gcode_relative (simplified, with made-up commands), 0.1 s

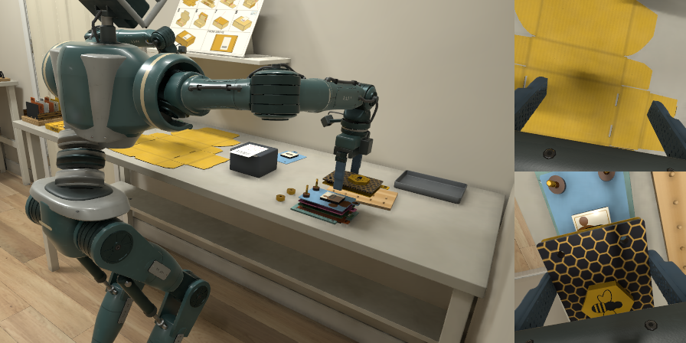R 301 -568 901, -1 2 -100, 100 4 -1, 94. L 400 139 1006, 38 1 -92, 3 -100 0, 110. Base. Camera -566 -916 1251, 76 55 -35, 60 -80 5

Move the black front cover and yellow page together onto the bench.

T1 G91 G1 X0.8 Y-23.3 Z-2.2 A0.0 B0.0 C0.0 S84.3
